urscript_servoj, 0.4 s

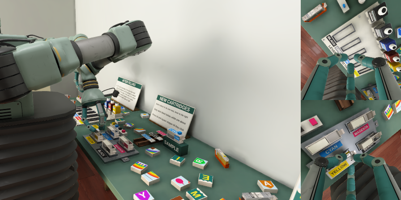R joints 106 -7 -111 110 -108 107 45, 331 -5 64, 2 -44 -90, -86 -47 21, 21, tips 0 -19 147, 14 8 145, -17 10 146. L joints 101 73 -92 118 -123 118 5, 396 383 129, 0 0 -100, 100 -2 0, 17, tips 0 16 147, 14 -8 147, -14 -9 146. Torso joints 265. Base. Camera 42 -746 390, 56 79 -26, 82 -56 5
servoj([1.8520, -0.1181, -1.9413, 1.9276, -1.8798, 1.8673, 0.7800]) # right
rq_move(218) # right
set_thumb([0.000, -0.019, 0.147]) # right
set_index([0.014, 0.008, 0.145]) # right
set_middle([-0.017, 0.010, 0.146]) # right
servoj([1.7701, 1.2663, -1.6141, 2.0527, -2.1460, 2.0555, 0.0835]) # left
rq_move(225) # left
set_thumb([0.000, 0.016, 0.147]) # left
set_index([0.014, -0.008, 0.147]) # left
set_middle([-0.014, -0.009, 0.146]) # left
set_torso([0.265])
set_base([0.000, 0.000, 0.0000])

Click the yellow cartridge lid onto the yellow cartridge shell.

servoj([1.8455, -0.1009, -1.9333, 1.9496, -1.8928, 1.8504, 0.7982]) # right
rq_move(220) # right
set_thumb([0.000, -0.018, 0.146]) # right
set_middle([-0.016, 0.008, 0.146]) # right
rq_move(224) # left
set_index([0.014, -0.009, 0.146]) # left
set_base([0.000, 0.000, -0.0001])
